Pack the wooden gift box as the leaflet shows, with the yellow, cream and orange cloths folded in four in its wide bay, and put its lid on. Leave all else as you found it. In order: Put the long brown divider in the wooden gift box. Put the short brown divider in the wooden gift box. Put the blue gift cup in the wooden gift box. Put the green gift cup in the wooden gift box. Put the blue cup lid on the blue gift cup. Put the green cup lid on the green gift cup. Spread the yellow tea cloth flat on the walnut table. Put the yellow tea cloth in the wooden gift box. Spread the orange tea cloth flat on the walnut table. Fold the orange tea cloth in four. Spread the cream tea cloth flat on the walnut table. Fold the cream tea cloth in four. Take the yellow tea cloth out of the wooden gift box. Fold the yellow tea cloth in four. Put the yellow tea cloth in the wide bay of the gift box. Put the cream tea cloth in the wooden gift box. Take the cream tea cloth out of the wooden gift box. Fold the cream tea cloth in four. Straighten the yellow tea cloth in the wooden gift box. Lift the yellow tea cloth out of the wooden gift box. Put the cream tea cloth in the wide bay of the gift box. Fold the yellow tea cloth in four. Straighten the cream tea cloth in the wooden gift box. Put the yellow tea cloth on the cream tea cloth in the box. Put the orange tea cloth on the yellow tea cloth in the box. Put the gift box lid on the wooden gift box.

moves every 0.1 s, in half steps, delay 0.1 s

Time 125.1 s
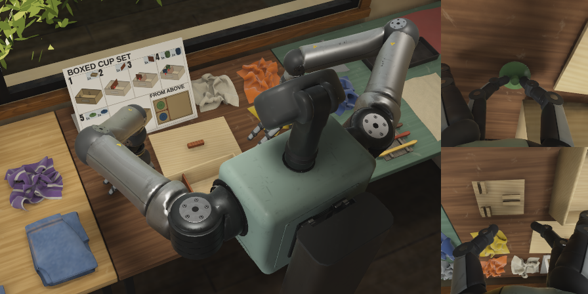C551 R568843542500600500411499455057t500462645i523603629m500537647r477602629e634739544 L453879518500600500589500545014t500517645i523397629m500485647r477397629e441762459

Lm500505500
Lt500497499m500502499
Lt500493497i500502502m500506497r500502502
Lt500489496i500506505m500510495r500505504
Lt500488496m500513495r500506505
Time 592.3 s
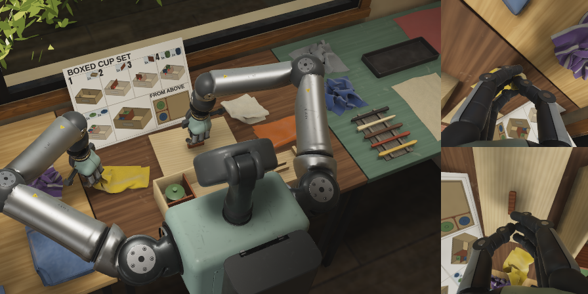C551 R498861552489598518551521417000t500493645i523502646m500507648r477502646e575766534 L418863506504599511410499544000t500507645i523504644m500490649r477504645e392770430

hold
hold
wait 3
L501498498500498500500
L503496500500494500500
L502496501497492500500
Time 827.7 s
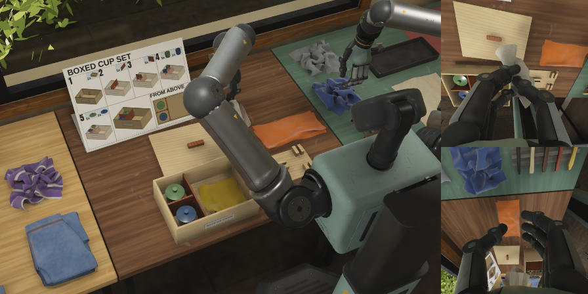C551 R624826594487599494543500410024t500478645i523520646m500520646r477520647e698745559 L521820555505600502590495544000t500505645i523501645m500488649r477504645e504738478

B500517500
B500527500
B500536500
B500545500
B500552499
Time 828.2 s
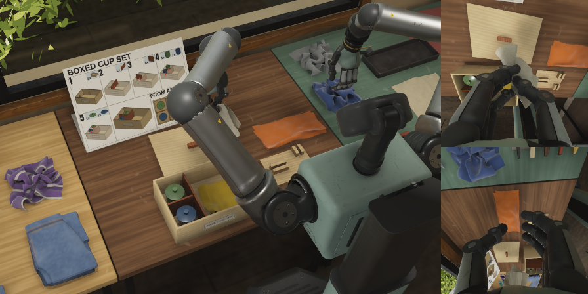C551 R610826587487599494543500410024t500478645i523520646m500520646r477520647e683745552 L507820548505600502590495544000t500505645i523501645m500488649r477504645e489738471

B500557499
B500562500
B500565500
B500567499
B500568499
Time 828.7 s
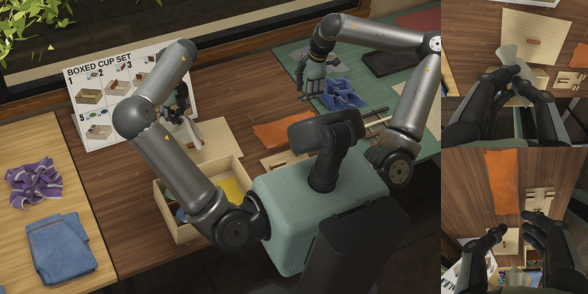C551 R583826574487599494543500410024t500478645i523520646m500520646r477520647e659745541 L479820535505600502590495544000t500505645i523501645m500488649r477504645e465738460

B500566500
B500562500
B500558500
B500552499
L506498499 B500546499
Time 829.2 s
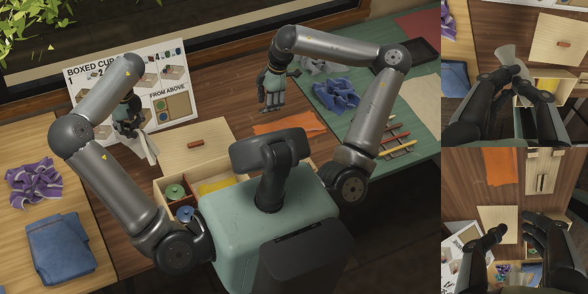C551 R549826558488599494543500410024t500478645i523520646m500520646r477520647e622745523 L445821519505600502590494543000t500505645i523501645m500488649r477504645e428738443

B500537500
B500528500
B500518500
B500509500
hold
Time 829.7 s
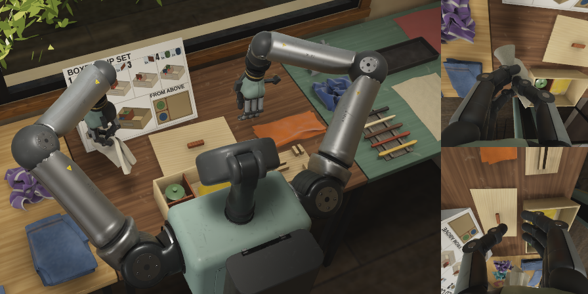C551 R536826552488599494543500410024t500478645i523520646m500520646r477520647e610745517 L433821513505600502590494543000t500505645i523501645m500488649r477504645e415738437

hold
hold
hold
hold
hold
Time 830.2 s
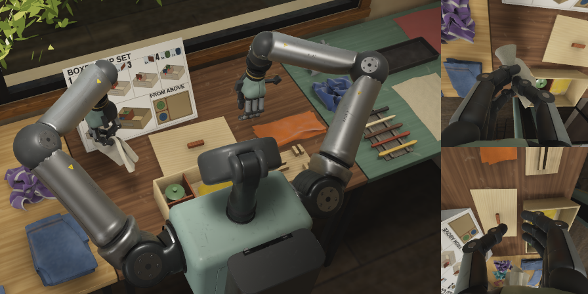C551 R537826552487599494543500410024t500478645i523520646m500520646r477520647e610745517 L433821514505600502590495543000t500505645i523501645m500488649r477504645e415738437

hold
hold
hold
hold
hold
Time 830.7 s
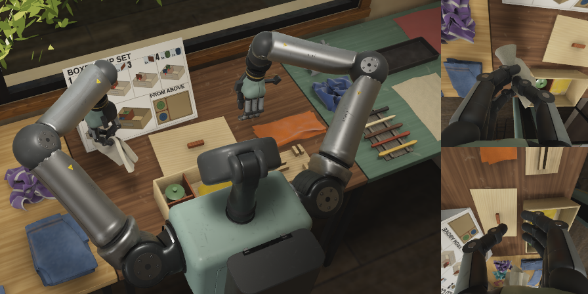C551 R537826552487599494543500410024t500478645i523520646m500520646r477520647e610745517 L433820514505600502590495543000t500505645i523501645m500488649r477504645e415738437

hold
hold
hold
hold
hold
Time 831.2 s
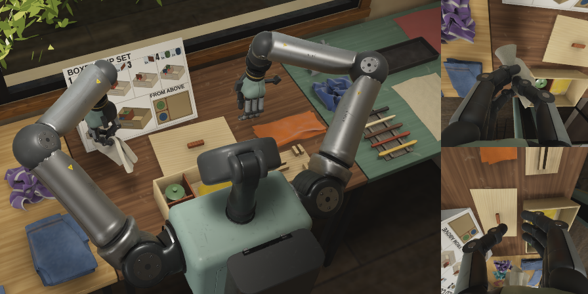C551 R537826552487599494543500410024t500478645i523520646m500520646r477520647e610745517 L433820514505600502590495543000t500505645i523501645m500488649r477504645e415738437

hold
hold
hold
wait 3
L506502499
L512506504
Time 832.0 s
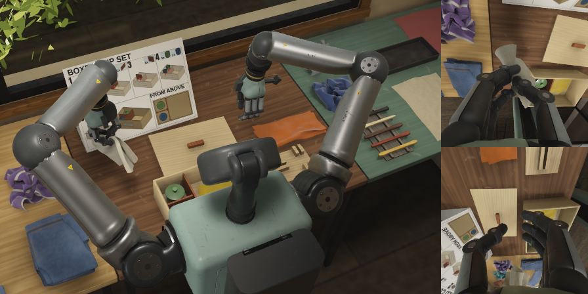C551 R537826552487599494543500410024t500478645i523520646m500520646r477520647e610745517 L434821514505600502590495543000t500505645i523501645m500488649r477504645e415738438

L519510508501500498500
L524512511
L529514512501500498500
L536518516502500497500
L538520517
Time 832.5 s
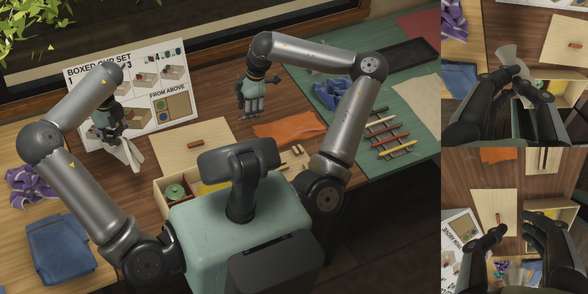C551 R537826552487599494543500410024t500478645i523520646m500520646r477520647e610745517 L440824517506600503590493543000t500505645i523501645m500488649r477504645e416740442

L538520517501500498500
L536520518502500497500
L538522517
L533522516501498496500
L529524512
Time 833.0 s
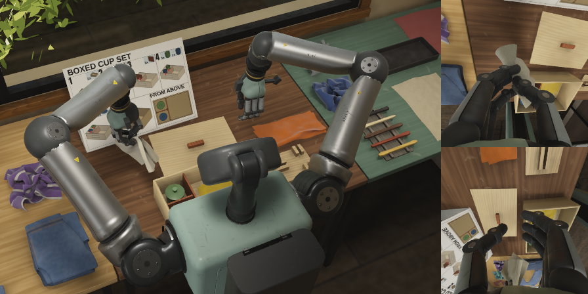C551 R537826552487599494543500410024t500478645i523520646m500520646r477520647e610745517 L450830522508600504590491543000t500505645i523501645m500488649r477504645e419744449

L519530508504500495500
L512534504505500494500
L501540498503500492500
L492542494503500492500
L485540490506500492500
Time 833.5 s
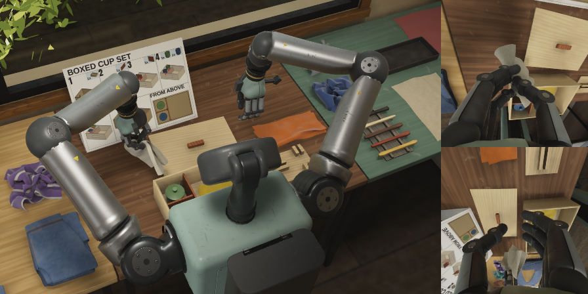C551 R537826552487599494543500410024t500478645i523520646m500520646r477520647e610745517 L454840524513599506589485543000t500505645i523501645m500488649r477504645e414751451

L481538488506500492500
L474536485505500491500
L470532484503500492500
L468532482503500492500e472522478
L468532482505500491500e473522476
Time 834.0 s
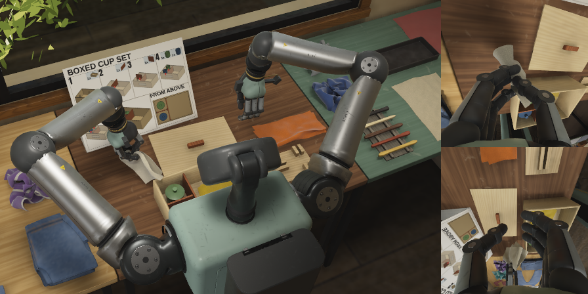C551 R537826552487599494543500410024t500478645i523520646m500520646r477520647e610745517 L448851521521597510587477543000t500505645i523501645m500488649r477504645e405758445

L468530482505500491500
L468532482505500494500
L466530481505500494500
L466528481503500492500
L466528481503500492500e476536476
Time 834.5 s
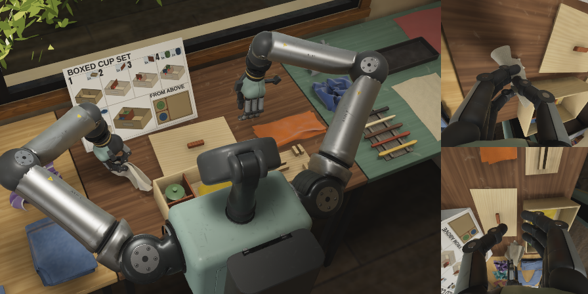C551 R537826552487599494543500410024t500478645i523520646m500520646r477520647e610745517 L439860517528595514585468542000t500505645i523501645m500488649r477504645e397765437

L466530481503500492500e474544475
L468530482504500495500e479538478
L468530482504500495500
L470532484
L472532483501500496500e487530484
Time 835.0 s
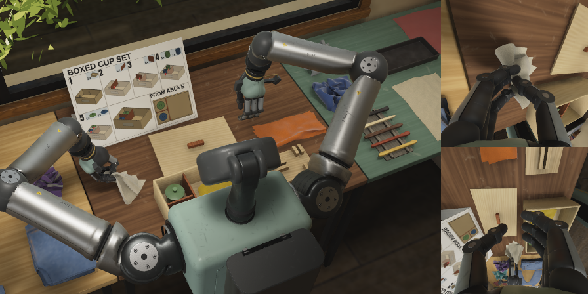C551 R537826552487599494543500410024t500478645i523520646m500520646r477520647e610745517 L430868513534593517583462540000t500505645i523501645m500488649r477504645e392774430

L476528486e487534484
L477526487501500498500
L481520488501500498500
L485516490
L489512494
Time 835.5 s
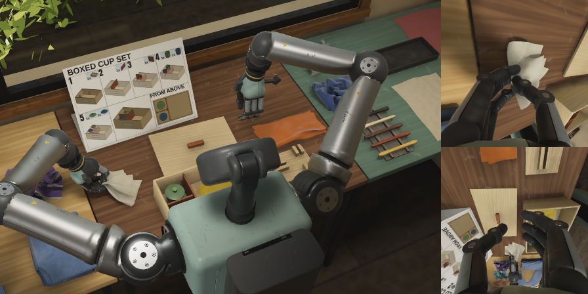C551 R537826552487599494543500410024t500478645i523520646m500520646r477520647e610745517 L423876509536592517582460540000t500505645i523501645m500488649r477504645e389780426

L494508495
L498504496501500498500
L500500497
hold
hold
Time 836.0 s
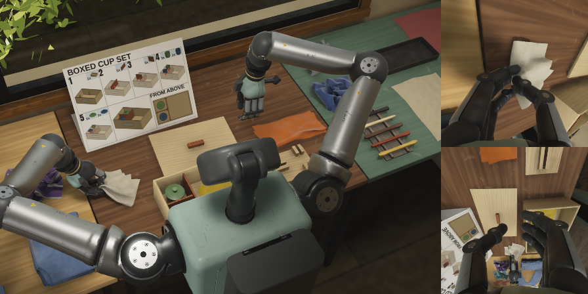C551 R537826552487599494543500410024t500478645i523520646m500520646r477520647e610745517 L422878509537591518582459540000t500505645i523501645m500488649r477504645e389781426

hold
Lt500491496
Lt500497498i500495501m500507497r500495501
Lt500508499i500486501m500498497r500484501
Lt500516500i500482501m500492497r500484500
Lt500517500i500483501m500491498r500482501
Lr500487501
